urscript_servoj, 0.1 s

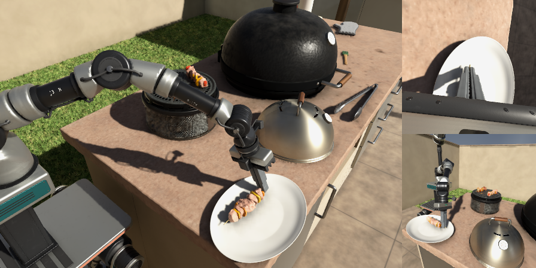R joints 30 69 -34 56 39 43 -61, 542 -548 34, 20 -29 -93, -7 -96 29, 2. Torso joints 280. Camera -66 -811 743, 60 52 -61, 65 -76 -1
servoj([0.5224, 1.1964, -0.5988, 0.9784, 0.6763, 0.7580, -1.0650])
rq_move(250)
set_torso([0.280])

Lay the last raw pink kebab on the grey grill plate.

servoj([0.5065, 1.1599, -0.6339, 0.9828, 0.6815, 0.8043, -1.0654])
rq_move(254)
